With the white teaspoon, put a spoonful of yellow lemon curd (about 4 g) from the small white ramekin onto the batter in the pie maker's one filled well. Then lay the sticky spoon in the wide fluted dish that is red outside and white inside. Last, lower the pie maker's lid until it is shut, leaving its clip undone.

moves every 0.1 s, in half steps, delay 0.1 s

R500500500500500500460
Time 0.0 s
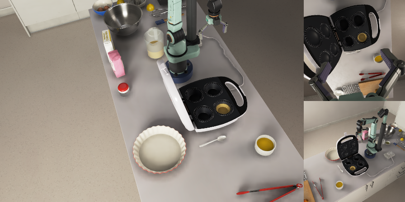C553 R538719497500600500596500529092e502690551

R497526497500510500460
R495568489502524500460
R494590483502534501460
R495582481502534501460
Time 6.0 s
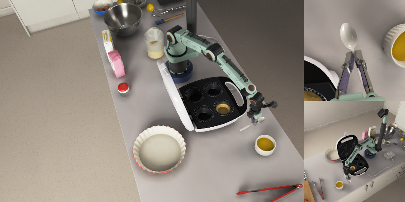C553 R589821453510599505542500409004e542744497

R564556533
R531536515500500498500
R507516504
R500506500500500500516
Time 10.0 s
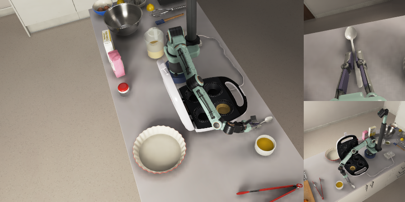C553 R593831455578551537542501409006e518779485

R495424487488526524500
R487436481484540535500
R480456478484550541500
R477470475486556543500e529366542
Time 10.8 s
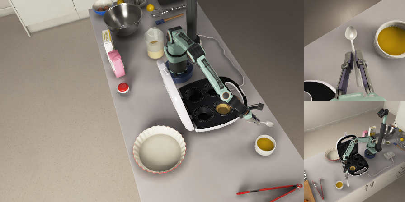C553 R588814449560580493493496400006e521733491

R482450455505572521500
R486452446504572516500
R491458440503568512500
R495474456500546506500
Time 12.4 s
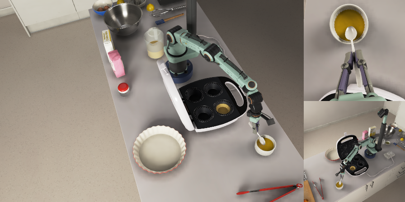C553 R584811435513598483435495424006e539744496

R507522494483500482500
R509516494482500480500
R509512494482500480500
R507510494482500480500
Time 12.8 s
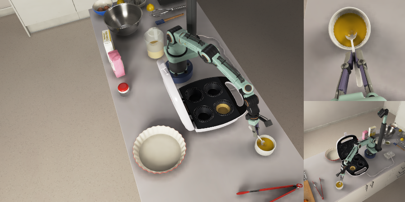C553 R585816434521594475435494424006e536741494

R501508498478500477500
R497506503474500472500
R491502506469500469500
R492500508469500467500e466474496
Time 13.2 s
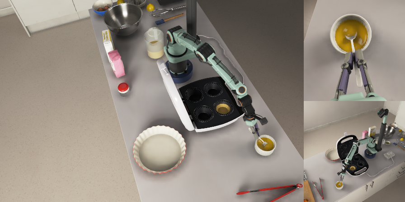C553 R586818433534586463434494425006e530737493

R492498508469500467500
R492496508471500466500
R490488509471500468500
R495480514474498472500
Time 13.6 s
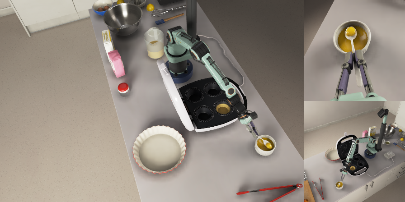C553 R584818435551569448433493426006e524734492

R521474532483492482500
R549470554493484489500
R556448564499478496500
R539420562502476500500
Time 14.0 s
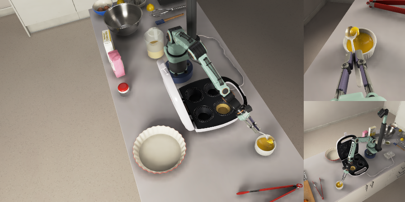C553 R587814440561555443435494424006e522732492

R507400558502476501500
R477398555503478503500
R448410557503482503500
R426426558503484505500
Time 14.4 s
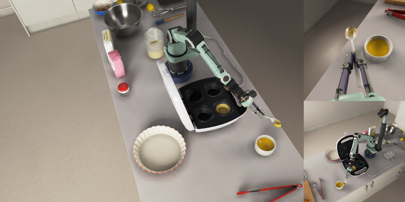C553 R590798451569556453447494416006e518719499

R408450561504484507500
R397470559504486507500
R391492559506488509500
R389506557507490511500
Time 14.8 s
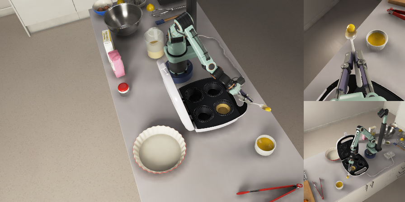C553 R575788462571559461455494411006e508706510

R390520555507492513500
R390532553505492513500
R392544552506492517500
R395550550507494521500
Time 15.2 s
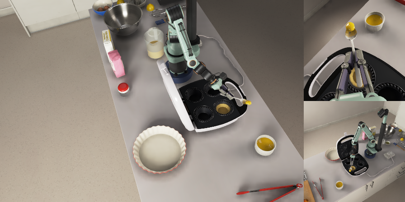C553 R556790472568565467461494408006e499701516

R410552544511496528500
R426548535512496532500
R454534522508498525500
hold
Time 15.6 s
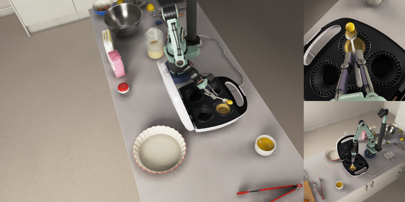C553 R539799480559576473465494407006e495700518

hold
hold
hold
hold
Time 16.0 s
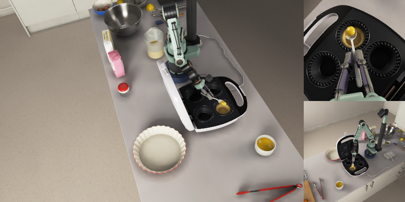C553 R537801481554580474465493406006e496700518

hold
hold
hold
hold
